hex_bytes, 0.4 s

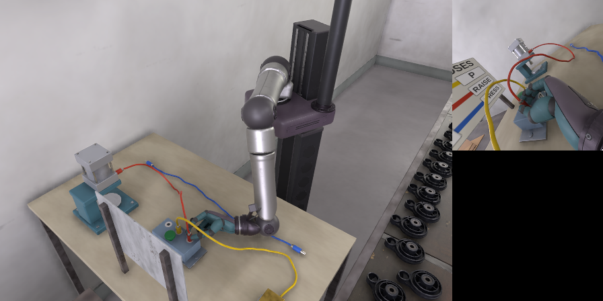R -112 798 635, -78 13 -61, -63 -13 77, 8, tips 21 36 124, 27 58 126, 9 58 124, -10 43 56, -22 42 51. Base. Camera 861, -1 60 80, 100 1 0

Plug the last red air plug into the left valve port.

81A7FF7F9800800800FFF7F271287B8288948487FF86B839800800800800800800800800800
